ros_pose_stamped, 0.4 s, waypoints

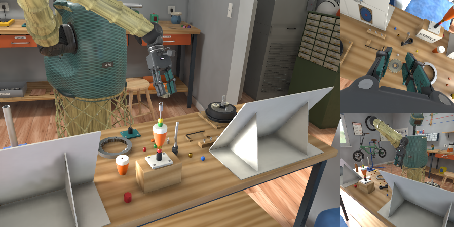R 654 36 203, 55 -4 -84, -7 -100 1, 37. Camera 1502 -578 613, -72 54 -44, 58 81 5
pose: {position: {x: 0.6545, y: 0.0358, z: 0.2028}, orientation: {x: 0.958, y: -0.030, z: 0.286, w: 0.012}}
gripper: {position: 0.0369}

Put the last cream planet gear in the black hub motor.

pose: {position: {x: 0.6806, y: 0.1989, z: 0.2019}, orientation: {x: 0.959, y: 0.015, z: 0.285, w: -0.004}}
gripper: {position: 0.0275}
